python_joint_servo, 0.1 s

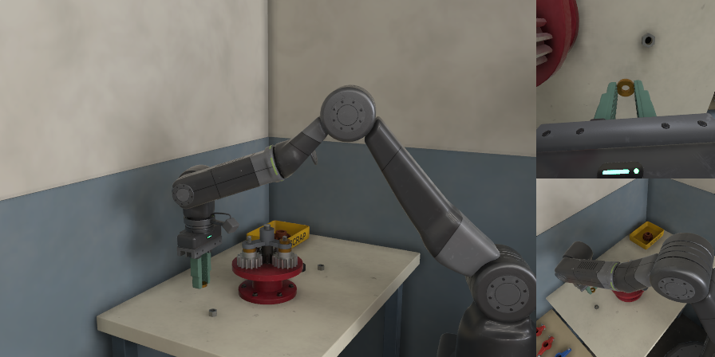R joints -11 49 60 0 71 16, 682 48 857, 0 0 -100, 9 100 0, 22. Torso joints 349. Base. Camera 103 1085 1347, 36 -91 -21, -93 -37 -1
arm.servo_j([-0.183, 0.862, 1.042, -0.005, 1.234, 0.278])
arm.gripper.move(0.022)
torso.move(0.349)
base.move(0.000, 0.000, 0.000)

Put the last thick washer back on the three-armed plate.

arm.servo_j([-0.182, 0.810, 0.993, -0.005, 1.335, 0.233])
arm.gripper.move(0.000)
